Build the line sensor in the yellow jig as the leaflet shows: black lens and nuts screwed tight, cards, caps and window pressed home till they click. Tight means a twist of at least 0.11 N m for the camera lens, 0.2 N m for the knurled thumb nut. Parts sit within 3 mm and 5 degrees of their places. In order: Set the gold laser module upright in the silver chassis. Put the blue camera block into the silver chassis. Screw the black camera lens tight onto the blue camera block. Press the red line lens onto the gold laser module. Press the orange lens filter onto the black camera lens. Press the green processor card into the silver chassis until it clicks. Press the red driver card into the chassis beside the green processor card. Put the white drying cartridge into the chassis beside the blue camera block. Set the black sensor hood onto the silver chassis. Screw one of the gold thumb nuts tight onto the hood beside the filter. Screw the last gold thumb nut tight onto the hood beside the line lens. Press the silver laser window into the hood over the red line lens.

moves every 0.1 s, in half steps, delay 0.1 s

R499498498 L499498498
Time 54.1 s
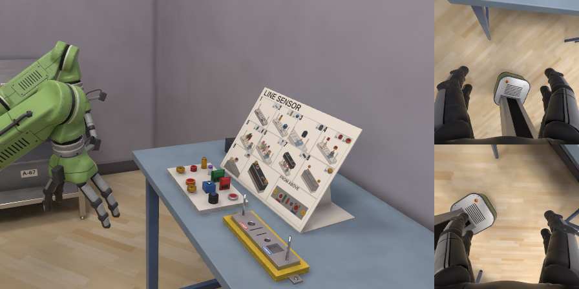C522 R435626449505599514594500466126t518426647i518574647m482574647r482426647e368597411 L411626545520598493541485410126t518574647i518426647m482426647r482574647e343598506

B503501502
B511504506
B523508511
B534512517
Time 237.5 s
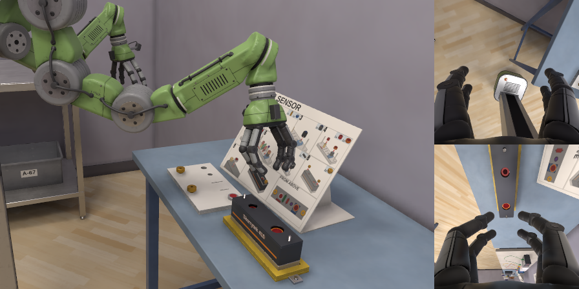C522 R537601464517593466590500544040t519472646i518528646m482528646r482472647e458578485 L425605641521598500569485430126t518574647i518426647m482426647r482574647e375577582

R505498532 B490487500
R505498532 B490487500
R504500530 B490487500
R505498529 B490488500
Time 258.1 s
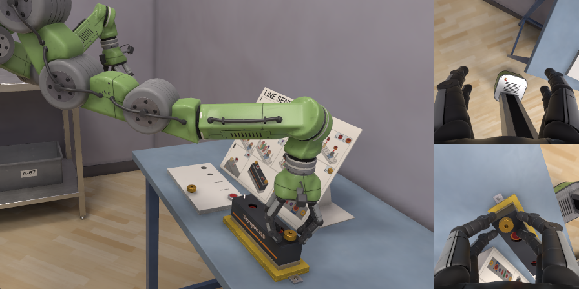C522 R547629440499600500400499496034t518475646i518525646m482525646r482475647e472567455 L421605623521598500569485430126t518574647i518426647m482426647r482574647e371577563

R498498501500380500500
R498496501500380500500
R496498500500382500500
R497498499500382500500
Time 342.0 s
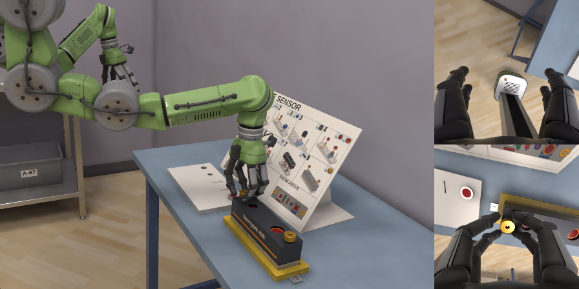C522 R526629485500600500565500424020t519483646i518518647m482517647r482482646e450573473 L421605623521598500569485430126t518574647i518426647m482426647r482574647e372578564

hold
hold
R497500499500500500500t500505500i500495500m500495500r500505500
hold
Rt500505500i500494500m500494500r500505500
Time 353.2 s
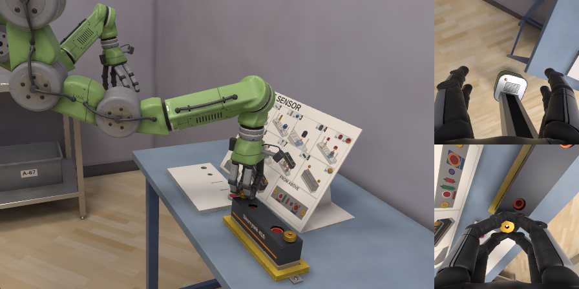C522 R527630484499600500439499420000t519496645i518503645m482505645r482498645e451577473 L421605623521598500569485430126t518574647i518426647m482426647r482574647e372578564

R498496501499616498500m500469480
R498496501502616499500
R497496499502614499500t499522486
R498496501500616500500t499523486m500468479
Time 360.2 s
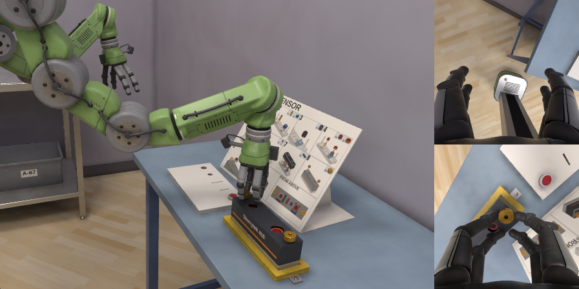C522 R531629483500600500535500594026t519479647i518520647m482510647r482491647e457585472 L421605623521598500569485430126t518574647i518426647m482426647r482574647e372578564

Rt500507498i500491498m500493497r500507497
Rt500516494i500478491m500481489r500519489
Rt500524489i500467483m500471480r500530479
Rt500526488i500465481m500469479r500532478
R499498498499506498500i500465481m500469479
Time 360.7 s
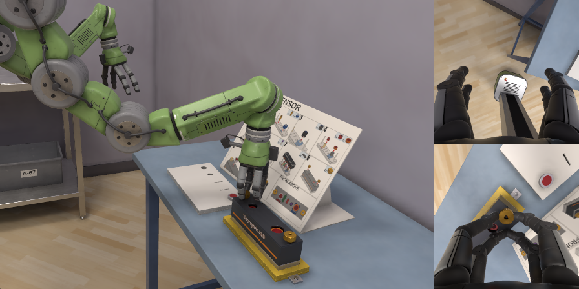C522 R530629483500600500535500594021t519482646i518518646m482505645r482496646e457585472 L421605623521598500569485430126t518574647i518426647m482426647r482574647e372578564

R498496497499520498500
R497496495500530500500t500522490i500468484m500472482r500528482
R496498493500532500500t500519492i500471487m500475485r500525485
R496498493500532500500t500516493i500475489m500479488r500521488
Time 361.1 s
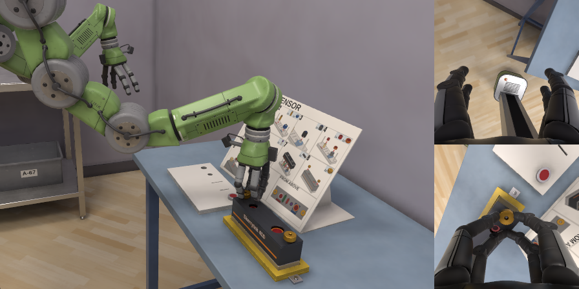C522 R530629482500600500549500587020t519483646i518518646m482505645r482496646e456586472 L421605623521598500569485430126t518574647i518426647m482426647r482574647e372578564

R494498494500534500500t500517493i500474488m500478487r500523487
R494498494500534500500t500518492i500472487m500476486r500524485
R494498494500532500500t500520491i500469485m500473483r500527483
R495498496500524500500t501522489i500466482m500470480r500530480
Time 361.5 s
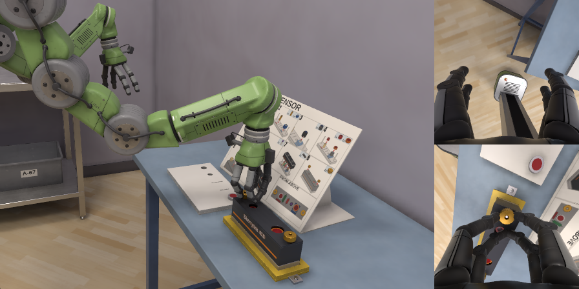C522 R530629481500600500569500572019t518483646i518518646m482505646r482495646e456587472 L421605623521598500569485430126t518574647i518426647m482426647r482574647e372578564

R496498498502512499500t501523489i500465481m500469479r500531479
hold
R497498499500502500500
hold
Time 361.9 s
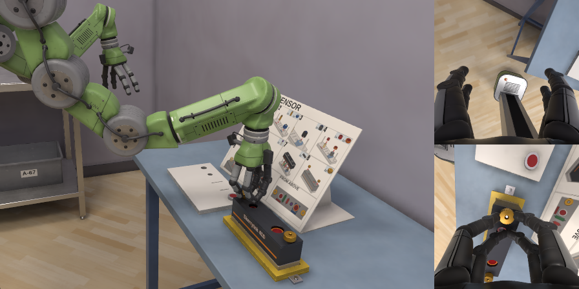C522 R530629481501600500574499567019t517483646i518518646m482505645r482496646e455587472 L421605623521598500569485430126t518574647i518426647m482426647r482574647e372578564

hold
R496498498500510500500
R495498496500520500500
R495498496500524500500
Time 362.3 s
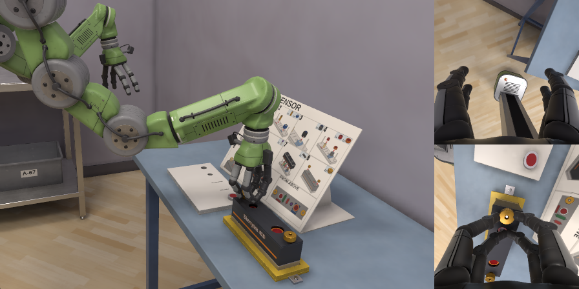C522 R529629481500600500577500563019t517483646i518518646m482505645r482496646e455587472 L421605623521598500569485430126t518574647i518426647m482426647r482574647e372578564

R494498497500524500500i499465481
R496498498500516500500i499465481
Ri498465482
Ri498465481
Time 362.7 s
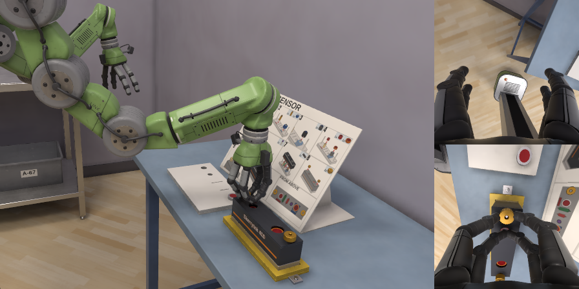C522 R529629481500600500585500553019t517483646i518518646m482505645r482496646e455588472 L421605623521598500569485430126t518574647i518426647m482426647r482574647e372578564

Rt502523489i498465482
Ri498465481
Ri498465481
Ri498465481
Ri497465481
R497498499500504500500i497465481
R495498499500512500500i497465481
R495498499500518500500i497465481
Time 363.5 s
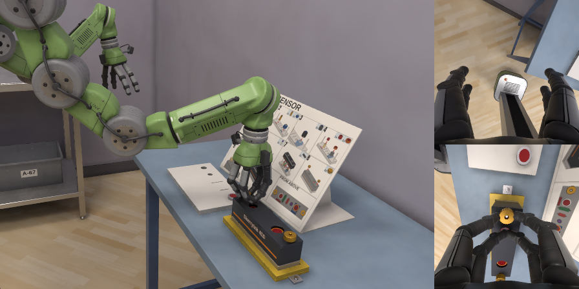C522 R529629480500600500586500552019t517483646i518518646m482505645r482496646e455588472 L421605623521598500569485430126t518574647i518426647m482426647r482574647e372578564

R496498498500514500500i497465481
Ri497465481
Ri497465481
Ri497465481
Ri496465481
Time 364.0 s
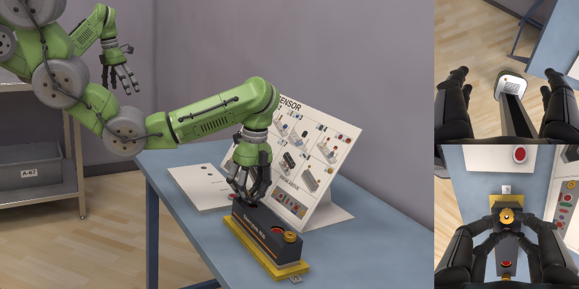C522 R529629480500600500589500546019t517483646i518518646m482505645r482496646e455588472 L421605623521598500569485430126t518574647i518426647m482426647r482574647e372578564

Ri496465481
R497498499502504499500i496465481
Ri496465481
R497498499500502500500i496465481
Ri496465481
Rt501518492i497473487m500476485r500525485
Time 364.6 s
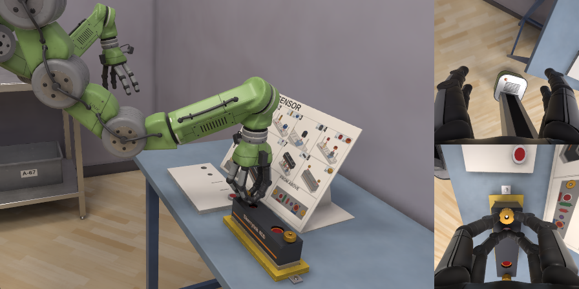C522 R529629480500600500589500545019t517483646i518518646m482505645r482496646e455588471 L421605623521598500569485430126t518574647i518426647m482426647r482574647e372578564

Rt501506498i499490497m500491496r500509496
Rt500499500i500501500m500501500r500499500
Rt500499500i500501500m500501500r500499500
Rt500499500i500501500m500501500r500499500
Rt500498500i500501500m500501500r500498500
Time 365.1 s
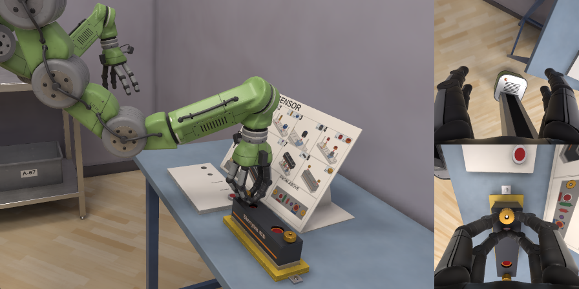C522 R529629480500600500589500545024t517481646i518521647m482508646r482493646e455588471 L421605623522598500569485430126t518574647i518426647m482426647r482574647e372578564

Rt501494500i500505500m500507500r500493500
Rt501488500i500512500m500518500r500482500
Rt501492500i500509500r500482500
Rt501497500i500504500m500512500
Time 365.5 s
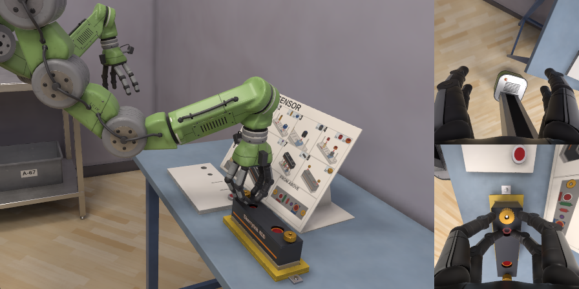C522 R529629480500600500589500545040t518472647i518528647m482518646r482482646e455588471 L421605623521598500569485430126t518574647i518426647m482426647r482574647e372578564

R497496499t500502500i500498500
R497486499i500497500
R497476499
R497472499t500501500
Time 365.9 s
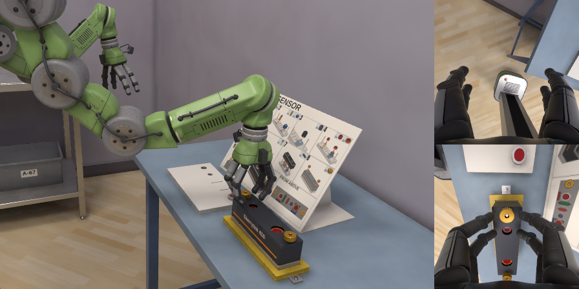C522 R529627480500600500589500545040t518472647i518528647m482526646r482473646e455588471 L421605623521598500569485430126t518574647i518426647m482426647r482574647e372578564

R497474499
R497482499m500501500
hold
hold
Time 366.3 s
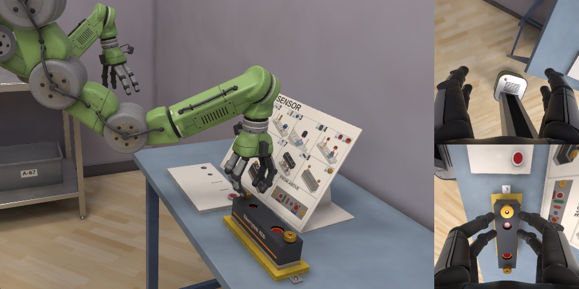C522 R528623480500600500589500545039t518473647i518528647m482527646r482473646e456586472 L421605623521598500569485430126t518574647i518426647m482426647r482574647e372578564

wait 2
Rt500497501i500502501m500502501r500497501
Rt500486504i500513503m500513504r500486504
Rt500474504i500530503m500529504r500471504
Rt500463500i500539499m500535500r500465500
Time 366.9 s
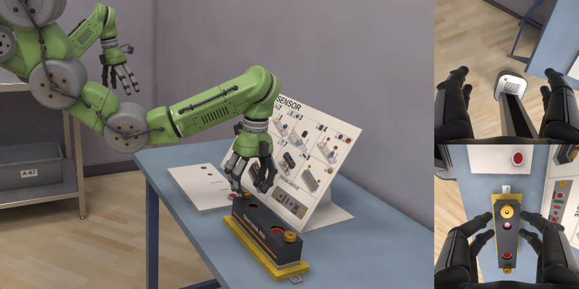C522 R528623480500600500589500545056t518464650i518535649m482535649r482464649e456586472 L421605623521598500569485430126t518574647i518426647m482426647r482574647e372578564

Rt500470497i500533496m500533496r500467496
Rt500482496i500519496
Rt500490497
hold
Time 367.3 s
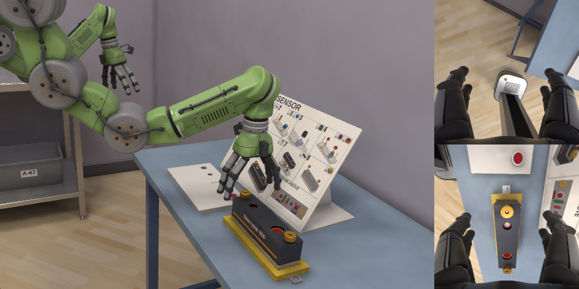C522 R528623480500600500589500545126t518429648i518573647m482572647r482428647e456586472 L421605623521598500569485430126t518574647i518426647m482426647r482574647e372578564

hold
Rt500501500m500501500
R499492505501494497500t500510500i500494500m500494500r500506500
R496484514501480495500t500513500i500489500m500488500r500511500
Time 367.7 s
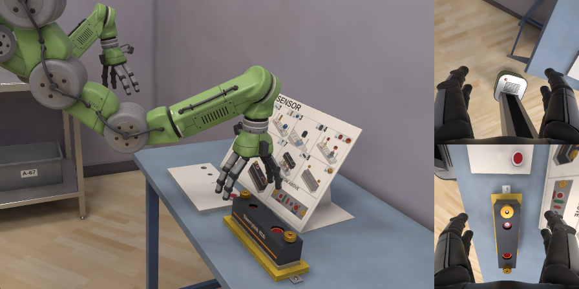C522 R528623480500600500589500545126t518426647i518573647m482574646r482427647e456586472 L421605623521598500569485430126t518574647i518426647m482426647r482574647e372578564

R495478540502462487500t500511500i500489500m500488500r500512500
R492476574501444481500t500508500i500489500m500489500r500511500
R489484592498430476500t500506500i500489500m500489500r500511500
R489494589496426472500t500505500i500489500m500489500r500511500
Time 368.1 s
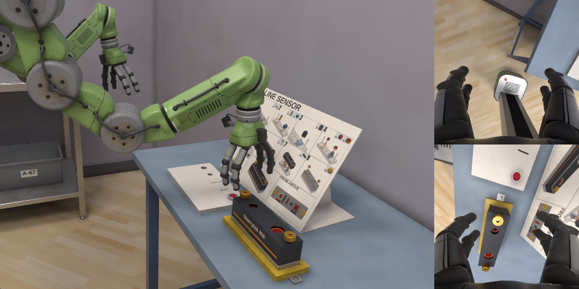C522 R528619492511599502569491572102t518441647i518559647m482558647r482442647e453587474 L421605623521598500569485430126t518574647i518426647m482426647r482574647e372578564

R489508578493424472500t500505500i500489500m500489500r500511500
R492522562489422469500t500507500i500489498m500489496r500511497
R494544545485422470500t500508500i500489493m500488492r500511492
R493568532481424467500t500508500i500488487m500488486r500513486
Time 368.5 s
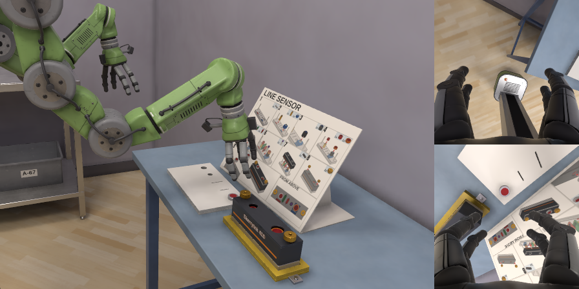C522 R527622508529595507515488598080t518449647i518544646m482543645r482456645e444592478 L421605623521598500569485430126t518574647i518426647m482426647r482574647e372578564

R495578519484438472500t500508496i500488486m500488487r500512487
R496570509490462483500t500509493i500495493m500496493r500504493
R497550499495482491500t500509490i500497496m500497497r500503497
R498524497t500512488i500497499r500502499
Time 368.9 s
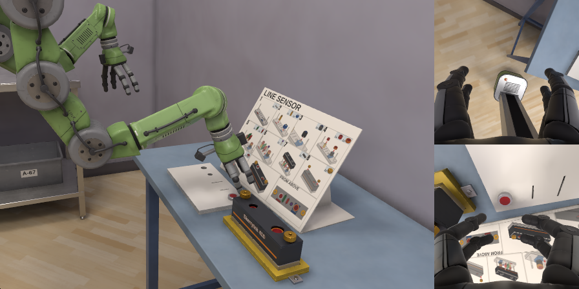C522 R526637512541591511476499597056t518460641i518532632m482531631r482469632e433598476 L421605623522598500569485430126t518574647i518426647m482426647r482574647e372578564

R498508497501500497500t500509495i500497498m500495498r500503498
Rt500506501i500489496m500488496r500511496
Rt500496501i500499499m500500501r500501500
Rt500499496i500502501m500503502
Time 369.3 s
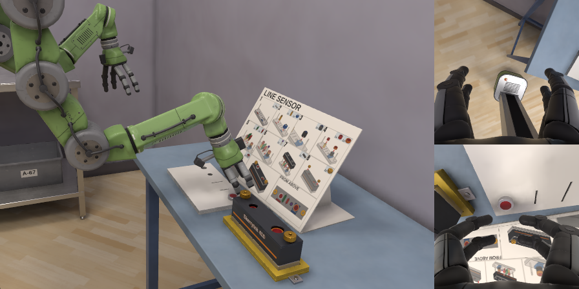C522 R526639512542590511474500597038t518471636i518525629m482523629r482475629e431599475 L421605623521598500569485430126t518574647i518426647m482426647r482574647e372578564

Rt500501495r500495502
hold
Rm500501500
R499510498
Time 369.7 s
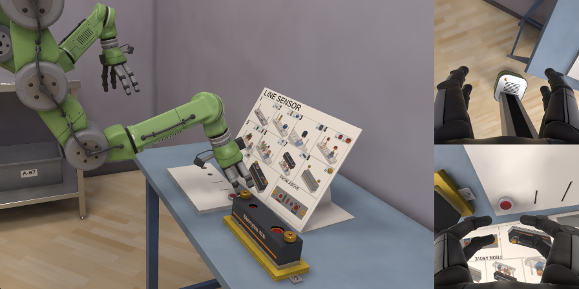C522 R526639512542590511475500597042t518471631i518529631m482528631r482471631e431599475 L421605623522598500569485430126t518574647i518426647m482426647r482574647e372578564

R499528498
R498538497
R498538497
R499526498
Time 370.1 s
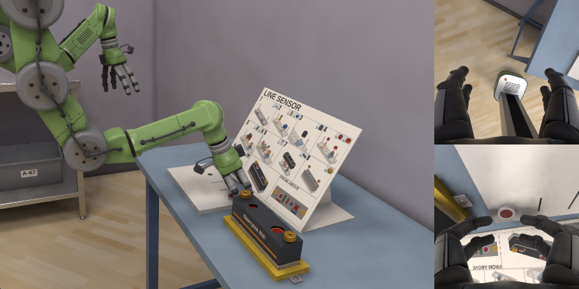C522 R527645512542590511475500597042t518471631i518529631m482529631r482471631e430599474 L421605623522598500569485430126t518574647i518426647m482426647r482574647e372578564

R497512499
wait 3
Rt501500500
Ri500501501
hold
Ri500502501
Rt500505500i500496501m500495500r500505500
Ri500495500
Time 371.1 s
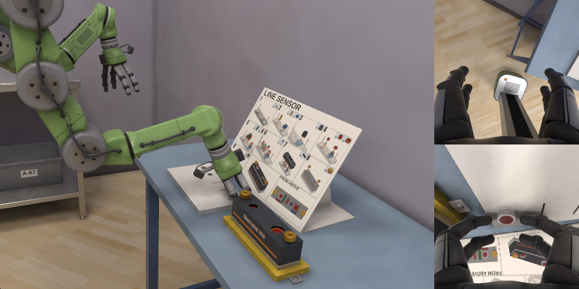C522 R527647512542590511475500597042t519471630i518528630m482529631r482471631e430600474 L421605623522598500569485430126t518574647i518426647m482426647r482574647e372578564

Rm500495500r500505500
Rt499503500i500495500m500495500r500505500
Ri500495500m500495500r500505500
Rm500495500r500505500
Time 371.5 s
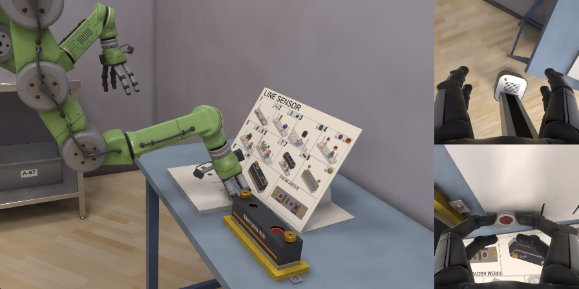C522 R526647512542590511475500597032t519476630i518524630m482523631r482477631e430600474 L421605623522598500569485430126t518574647i518426647m482426647r482574647e372578564

Rt500503500i500496501m500495500r500505500
Ri500501501m500495500r500505500
Rt500499501m500495500r500505500
Rt500498500m500495500r500505500
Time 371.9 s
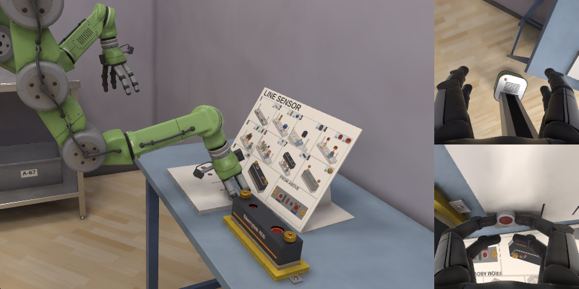C522 R526647512542590511475500597026t518478631i518520630m482517631r482483631e430600474 L421605623522598500569485430126t518574647i518426647m482426647r482574647e372578564

Rm500495500r500505500
R499502498m500495500r500505500
Rm500494500r500505500
Rm500494500r500505500
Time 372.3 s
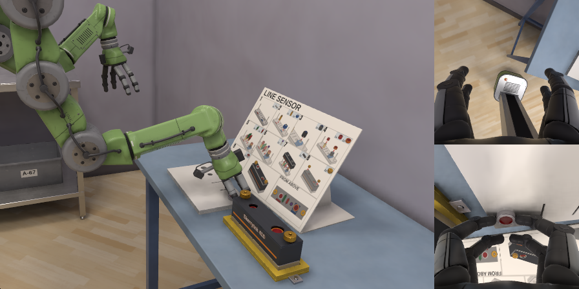C522 R526647512542590511475500597028t518477630i518521630m482511631r482489631e430600474 L421605623522598500569485430126t518574647i518426647m482426647r482574647e372578564

Rm500495500r500505500
Rt500505500i500497499m500498498r500502498
Rt500508498i500492497m500493494r500507495
Rt500511496i500487494m500488491r500511492
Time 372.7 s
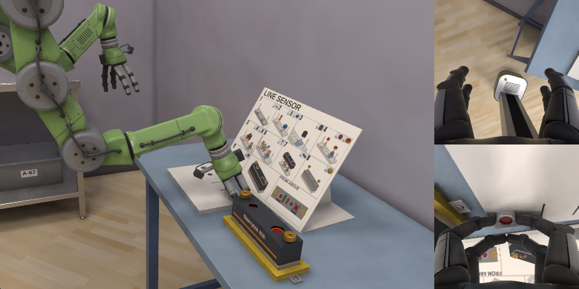C522 R526647512542590511475500597027t518478630i518521630m482506631r482493631e430600474 L421605623522598500569485430126t518574647i518426647m482426647r482574647e372578564

R499496498t500510496i500485493m500488492r500512492
R499486498t500511496i500484493m500487492r500513492
R500478500t500509496i500486494m500489494r500511494
R500476500t500506498i500490497m500493497r500507497
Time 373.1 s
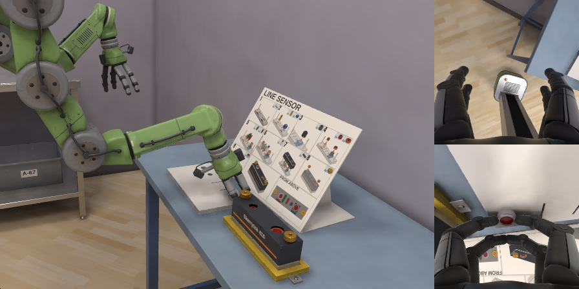C522 R526647512542590511475500597024t518481630i518520630m482505629r482494629e430600474 L421605623521598500569485430126t518574647i518426647m482426647r482574647e372578564

R497478499t500505498i500491497m500494497r500506497
R499478498
R499482498
hold
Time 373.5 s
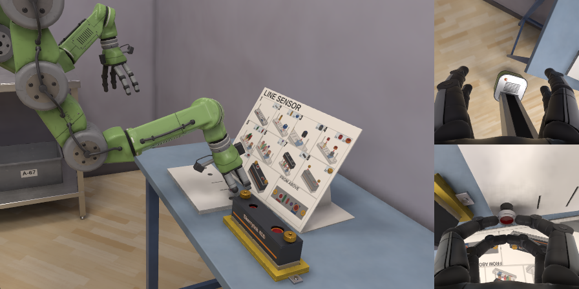C522 R526642512542590511475500597024t518481631i518521631m482505630r482494630e430599474 L421605623522598500569485430126t518574647i518426647m482426647r482574647e372578564

hold
hold
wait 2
R500476496500504500500
R502452487501510502500
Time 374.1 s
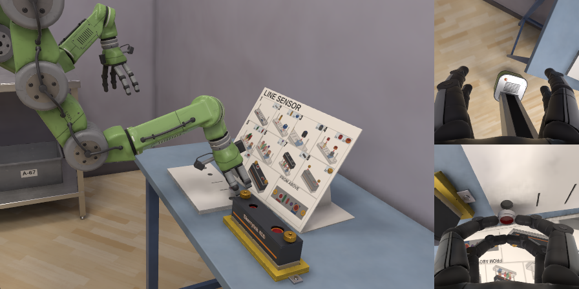C522 R527641512542590511475500597024t518481631i518521631m482505630r482494630e431599475 L421605623522598500569485430126t518574647i518426647m482426647r482574647e372578564

R507438461499520503500i500490496m500493496
R515436434499530503500t501507496i500489495m500492495r500508495
R520444415499534503500t501508496i500487494m500490494r500509494
R523456404498534501500t500509496i500486494m500489494r500511494
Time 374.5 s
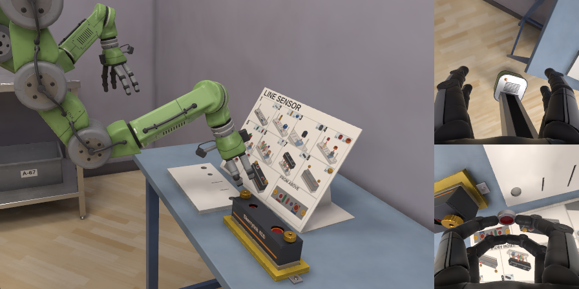C522 R528629504542591505489499599024t518481631i518520631m482505630r482494630e434597475 L421605623522598500569485430126t518574647i518426647m482426647r482574647e372578564

R524466398498534501500t500510495i500485492m500488492r500512492
R524476401500534500500i500483491m500487491r500513491
R521496412499536498500
R516518431496534498500i500483492
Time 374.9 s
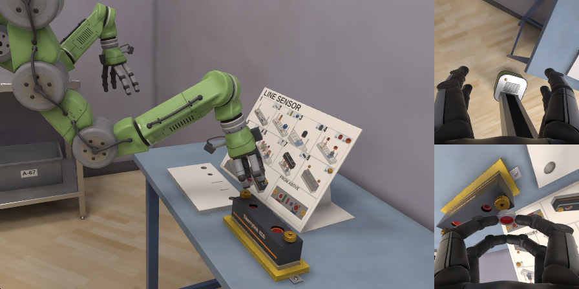C522 R534622483542591495513499599024t519481631i518520631m482505630r482494630e438595472 L421605623522598500569485430126t518574647i518426647m482426647r482574647e372578564

R507534461498524497500
R501538486499512498500
R498526497t499509495i500485493m500489493r500511493
Rt499506497i500490496m500493496r500507496
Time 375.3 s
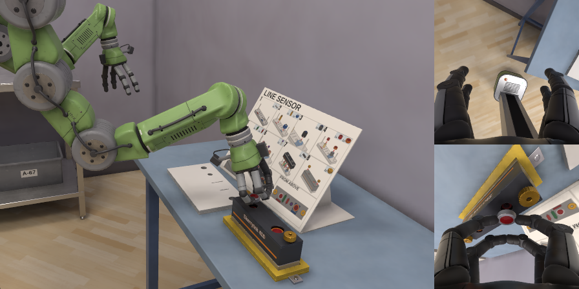C522 R536628473541590487531500595024t519481631i518520631m482505630r482494630e438596470 L421605623521598500569485430126t518574647i518426647m482426647r482574647e372578564

Rt500505498i500491497m500494497r500506497
hold
Ri500491496
hold
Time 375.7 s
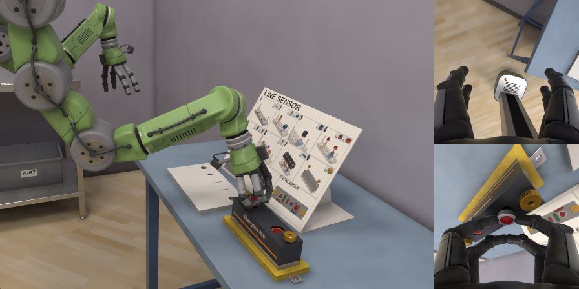C522 R536629473541590487531500595024t518481631i518520631m482505630r482494630e438596470 L421605623522598500569485430126t518574647i518426647m482426647r482574647e372578564

hold
R497502499
R497506499
R497510499
